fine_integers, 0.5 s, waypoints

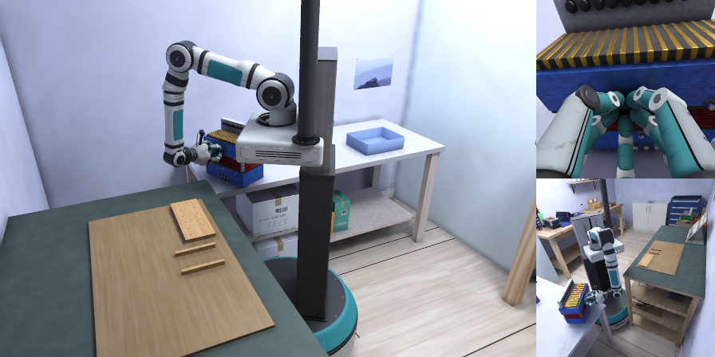R 365 -256 810, -46 -85 -24, -34 42 -84, 15, tips 0 -16 147, 15 -5 147, 8 11 145, -9 13 146, -15 -5 147. Base. Camera -118 1387 1510, 13 -89 -44, -99 -15 -1
36505,-25605,81012,325,-20915,14244,1458,0,-1622,14654,1481,-528,14675,764,1115,14526,-945,1307,14620,-1537,-518,14681,0,0,0

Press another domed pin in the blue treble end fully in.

34047,-22608,80919,-24,-20527,14250,1890,0,-1658,14665,1526,-518,14673,1092,1491,14759,-951,1314,14618,-1558,-507,14680,8,9,-1
